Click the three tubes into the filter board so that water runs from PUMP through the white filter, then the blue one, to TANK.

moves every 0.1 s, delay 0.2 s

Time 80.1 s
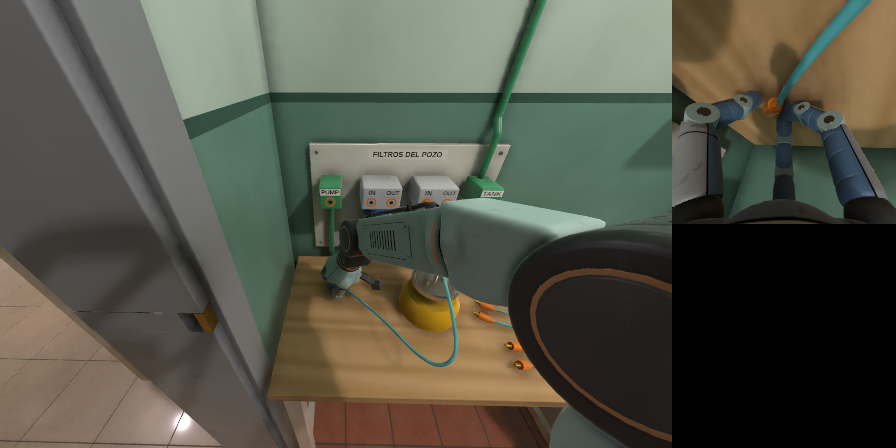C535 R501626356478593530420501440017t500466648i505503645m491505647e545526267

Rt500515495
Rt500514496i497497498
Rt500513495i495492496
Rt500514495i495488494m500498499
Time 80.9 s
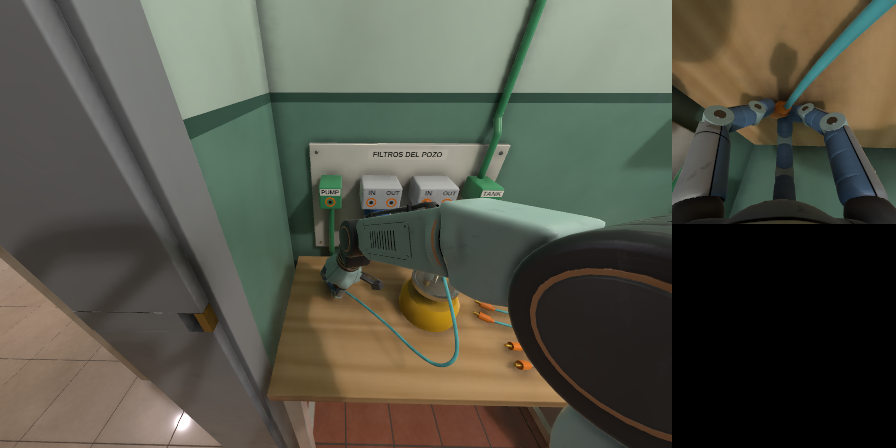C535 R501626356478593530420500440011t500481646i505508646m491506647e545526267

hold
Rt500496499m501499500
Rt500495498m502498500
Rt500495498m503497500
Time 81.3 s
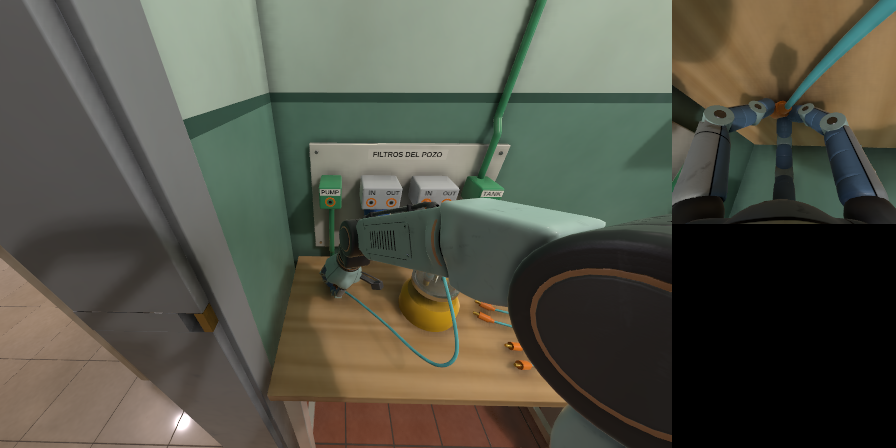C535 R501626356478593530420500440011t500480646i505508646m490506647e545526267

Rt500494498m502499500
Rt500493499i496494497m501500500
Rt500493499i496494496
Rt500496500m500501499
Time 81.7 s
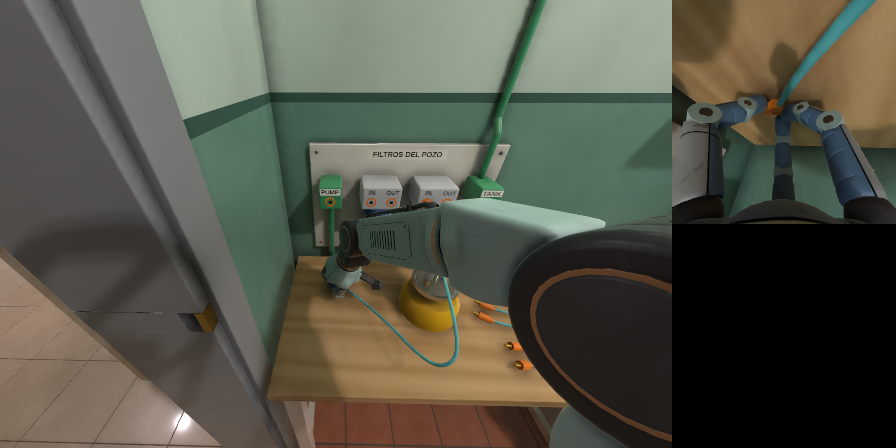C535 R501626356478593530420500440014t500470644i504501644m491504647e545526267

Rt500502502
Rt500504503i499499499
Rt500504503
Rt500505502
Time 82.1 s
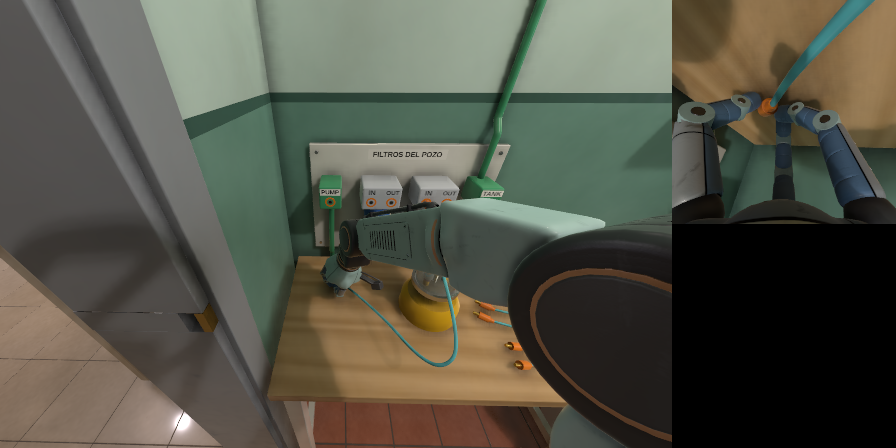C535 R501626356478593530420500440017t500465645i502496641m491505647e545526267

Rt500509500
Rt500511497
Rt500508497
R500501499t500502497
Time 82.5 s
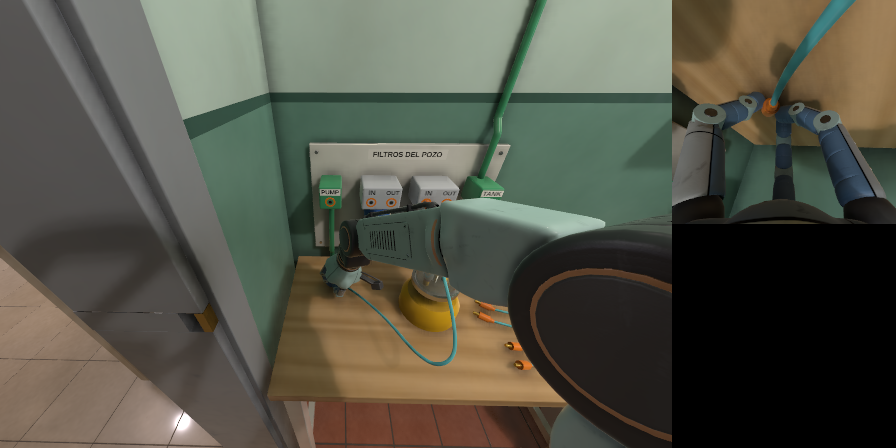C535 R501626356478593530420501440014t500469648i501498641m490505647e545526267

R500502499t500497498
hold
Rt500501499
Rt500504499
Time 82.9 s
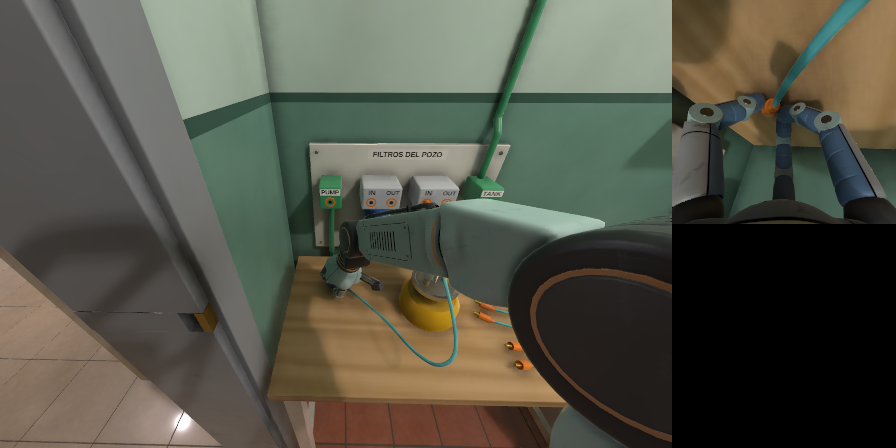C535 R501626356478593530420501440015t500468646i502498642m490505647e545526267

Rt500507498
Rt500510498
Rt500505502
Rt500503503
